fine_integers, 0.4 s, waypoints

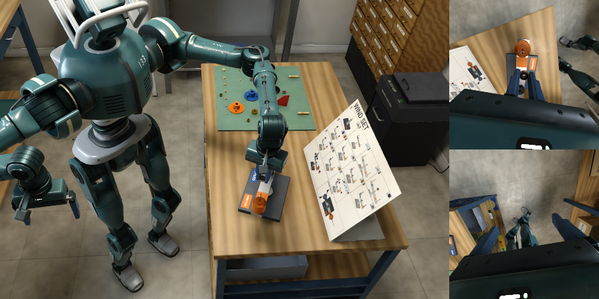R 258 -386 301, 0 -1 -100, -62 -78 1, 110. L 556 121 242, 0 0 -100, -97 -26 0, 17. Base. Camera 931 -548 1182, -42 53 -74, 76 65 4
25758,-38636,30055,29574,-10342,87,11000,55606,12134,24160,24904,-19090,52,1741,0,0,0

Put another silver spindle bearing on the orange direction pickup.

25781,-38650,30025,29585,-10343,77,11000,57685,8609,23538,24917,-19134,146,0,-5,9,0
